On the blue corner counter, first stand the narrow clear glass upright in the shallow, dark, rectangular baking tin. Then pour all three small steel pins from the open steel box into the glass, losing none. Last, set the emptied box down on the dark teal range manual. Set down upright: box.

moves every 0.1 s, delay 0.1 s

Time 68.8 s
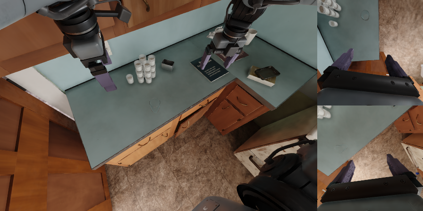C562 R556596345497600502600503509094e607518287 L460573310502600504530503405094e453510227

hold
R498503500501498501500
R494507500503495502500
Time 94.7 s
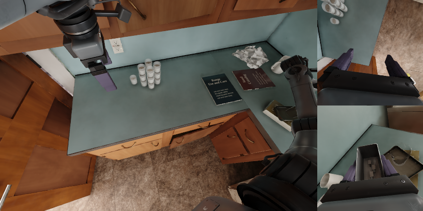C561 R710634355581555480458531415059e635602280 L462567313502600504530503405094e454505231

R505495491529520503500
R506497489528522503500
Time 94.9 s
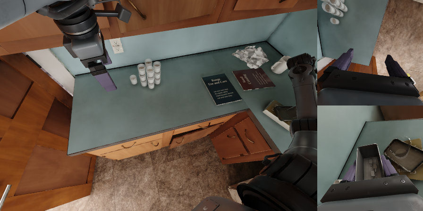C561 R711633353576562482445547430059e635604280 L462567313502600504530503405094e454505231

R506498487528524502500
R507498486527524501500
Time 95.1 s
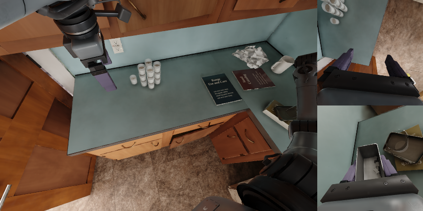C561 R712632351572568483434558453059e634606279 L462567313502600504530503405094e454505231

R508500484525524500500
R507501485522523499500
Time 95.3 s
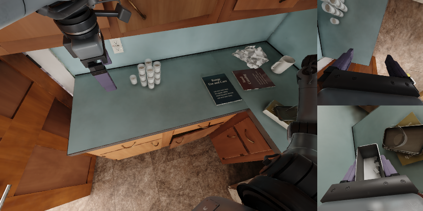C561 R714632347568572484427565479059e634607278 L462567313502600504530503405094e454505231

R506502486520522497500
R505502487518521496500
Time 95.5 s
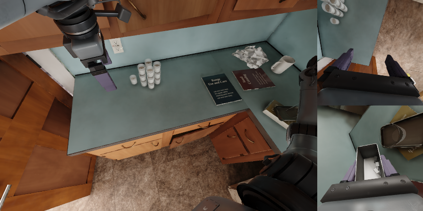C561 R715633344566573484426567503059e633609277 L462567313502600504530503405094e454505231

R504502488517519495500
R504502490515516494500
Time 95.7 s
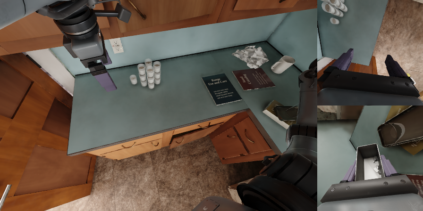C561 R716633341566573484431568525059e633610276 L462567313502600504530503405094e454505231

R503503491513515493500
R501502493511513492500
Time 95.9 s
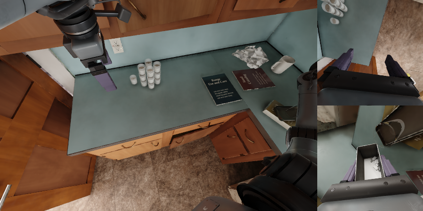C561 R717634338568572484438567540059e633611274 L462567313502600504530503405094e454505231

R500502494510512491500e500502496
R499502494510511490500
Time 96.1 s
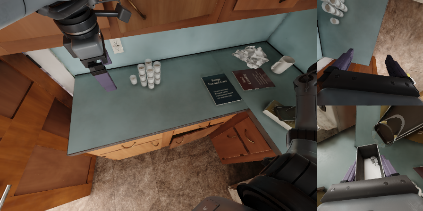C561 R717634337571569483447567552059e634612273 L462567313502600504530503405094e454505231

R498500495509510488500
R498498495508509487500
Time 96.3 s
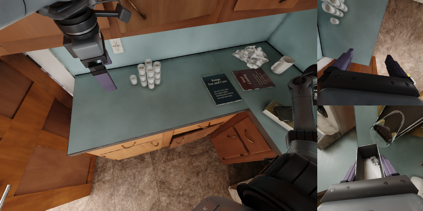C561 R717635336575564482457567561059e634612272 L462567313502600504530503405094e454505231

R497496496508508487500
R496496496508507487500
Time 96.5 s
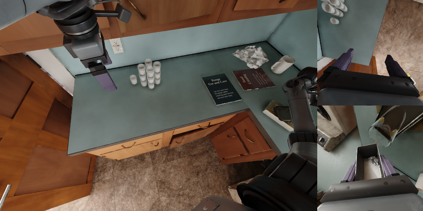C561 R716634335580557481469566568059e635612270 L462567313502600504530503405094e454505231

R495497495507506486500
R495496496507505485500
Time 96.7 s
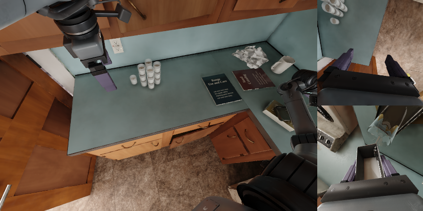C561 R715634334584550480479565573059e636611268 L462567313502600504530503405094e454505231

R495496497506505484500
R494497498505504484500
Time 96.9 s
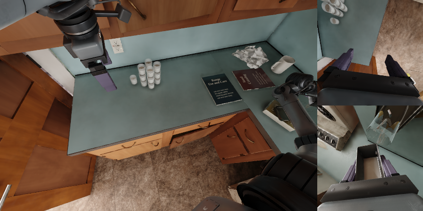C561 R714633333589540479490563577059e638608267 L462567313502600504530503405094e454505231

R494498498505503486500
R496499498504502489500
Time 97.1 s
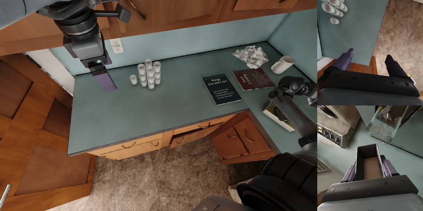C561 R712632332593530478500560580059e639605268 L462567313502600504530503405094e454505231

R498499498503501493500e504490502
R499500499502501497500
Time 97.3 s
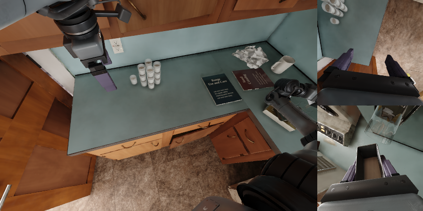C561 R712632332595523477505558581059e640602269 L462567313502600504530503405094e454505231

hold
R500499501500500500500
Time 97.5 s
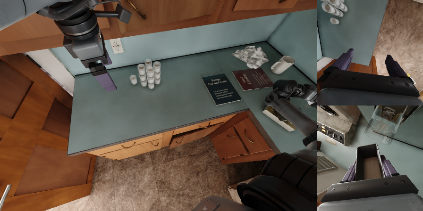C561 R712633332595522477507557582059e641601269 L462568313502600504530503405094e454505231

hold
hold
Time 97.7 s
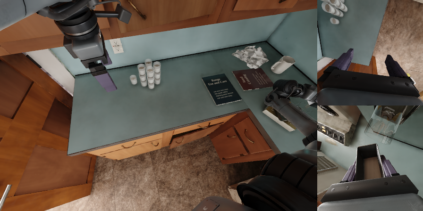C561 R712632332595522477506557582059e641601269 L462568313502600504530503405094e454505231

hold
R501498501498499503500
R503495502496498508500
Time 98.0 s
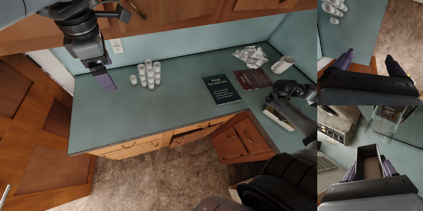C561 R712632332595522477506557582059e641601269 L462568313502600504530503405094e454505231

R505492503495496513500
R506490504493495516500
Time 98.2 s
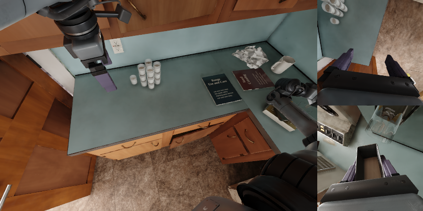C561 R712631332594527478502560580059e641602268 L462568313502600504530503405094e454505231

R506487506489493519500
R503486509485489520500
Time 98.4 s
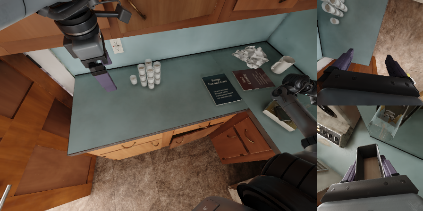C561 R713629333590538480491563577059e640605266 L462568313502600504530503405094e454505231

R490490512479483513500
R478495516475478505500
